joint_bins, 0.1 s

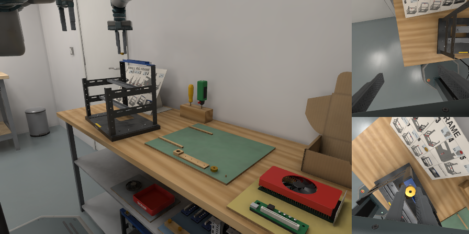R joints 99 -4 -97 65 -78 87 -157, 651 122 1174, 0 -1 -100, 71 -71 0, 22. L joints 108 68 -82 116 -72 109 -128, 472 400 1306, 0 0 -100, 0 -100 0, 128. Torso joints 868. Base. Camera -76 -1057 1219, 67 68 -31, 71 -70 0

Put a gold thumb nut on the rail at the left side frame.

127 128 127 128 127 127 128 0 128 128 128 128 128 128 128 255 128 128 128 128
